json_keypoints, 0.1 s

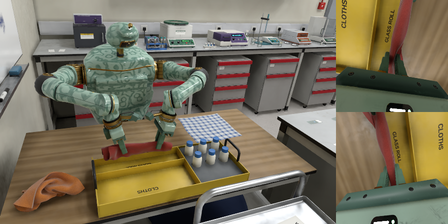R 623 -75 882, -1 26 -97, 100 0 -1, 17. L 625 67 879, 0 -27 -96, -100 -1 0, 16. Base. Camera 1449 -204 1462, -84 31 -44, 33 94 5
{"right": {"points": [624.7, -106.8, 998.3, 605.1, -75.5, 882.6, 641.8, -75.5, 882.3]}, "left": {"points": [625.4, 98.6, 995.0, 607.4, 66.6, 879.4, 643.2, 66.9, 879.3]}, "base": [0.0, 0.0, 0.000]}

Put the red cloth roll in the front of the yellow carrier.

{"right": {"points": [642.2, -108.7, 989.2, 626.0, -77.4, 873.4, 656.8, -77.4, 873.2]}, "left": {"points": [642.1, 97.7, 985.6, 627.5, 65.9, 869.8, 658.0, 66.3, 869.9]}}
